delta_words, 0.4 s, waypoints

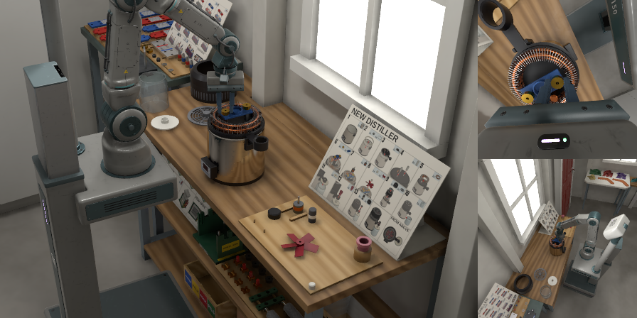R -39 1118 2007, 0 100 0, -100 0 -6, 25. Base. Camera 1363, 0 55 84, 100 0 0

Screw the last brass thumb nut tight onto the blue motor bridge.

R right 0 cw 1 open 15 B500500500
